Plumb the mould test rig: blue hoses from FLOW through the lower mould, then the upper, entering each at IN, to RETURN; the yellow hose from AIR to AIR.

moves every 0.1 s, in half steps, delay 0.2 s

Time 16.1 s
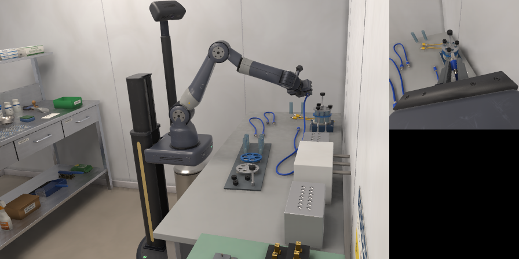C518 R635609692561547563578472445016e525544674

B500435500
B500432501
B500432501
B500433500
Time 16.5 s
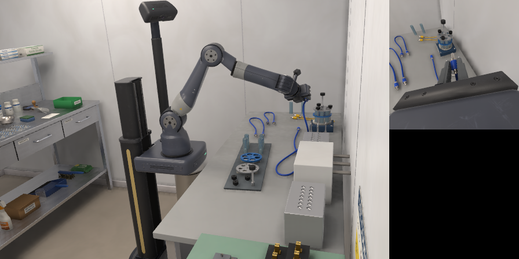C518 R625609667561547563579472445016e516544649

B500435500
B500439501
B500445501
B500450501
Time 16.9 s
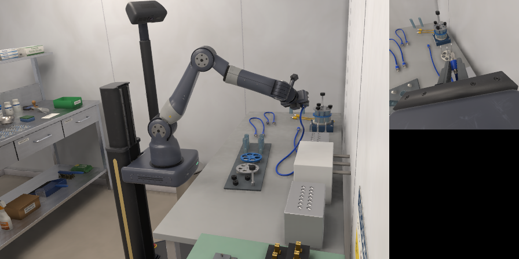C518 R615609639561547563579472445016e506544622

B500458500
B500467500
B500477500
B500486500
